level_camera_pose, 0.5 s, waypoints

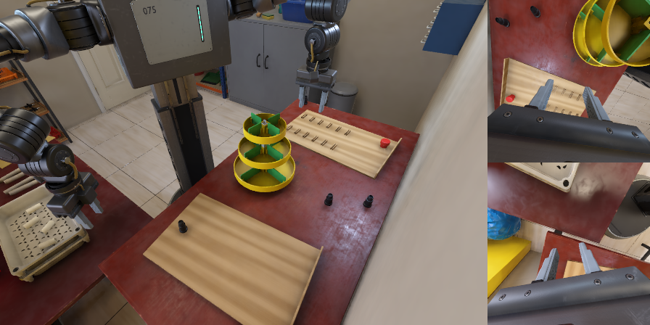R -438 538 388, 0 100 0, 11 0 99, 40. L 205 421 726, 0 100 -1, -84 0 54, 57. Base. Camera 679, -3 68 74, 100 5 0
R390635347500600500511500599040 L551605431500600499416500554057 B500500500

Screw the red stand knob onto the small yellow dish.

L596625440500600499400500506057
